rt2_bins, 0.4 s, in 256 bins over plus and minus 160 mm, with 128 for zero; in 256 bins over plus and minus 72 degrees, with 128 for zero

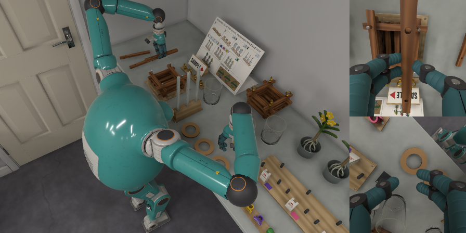R 305 -313 206, -1 -1 -100, -70 71 0, 25, tips 0 -22 146, 12 21 147, -12 20 146. L 351 363 228, 0 0 -100, 1 100 0, 12, tips 0 14 144, 12 -15 145, -12 -15 146. Base. Camera -232 -705 1178, 34 53 -78, 85 -53 1

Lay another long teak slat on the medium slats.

0 128 128 128 128 128 128 204 128 128 128 128 128 128 128 128 128 131 128 82 128 128 128 254 128 128 128 128 128 128 128 128 128 128 128 128
